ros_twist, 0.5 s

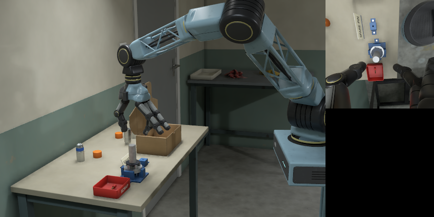R 707 10 202, 1 0 -100, -94 34 -1, 70, tips 0 -47 176, 30 121 160, 0 46 178, -30 123 158. Camera 410 1444 641, 13 -96 -24, -99 -12 -3

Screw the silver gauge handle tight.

twist: {linear: {x: -0.059, y: -0.002, z: 0.087}, angular: {x: 0.01, y: 0.00, z: 0.59}}
gripper: {position: 0.080}
thumb: {thumb_x: 0.000, thumb_y: 0.000, thumb_z: 0.000}
index: {index_x: 0.000, index_y: 0.002, index_z: -0.002}
middle: {middle_x: 0.000, middle_y: 0.000, middle_z: 0.000}
ring: {ring_x: 0.000, ring_y: 0.002, ring_z: -0.001}
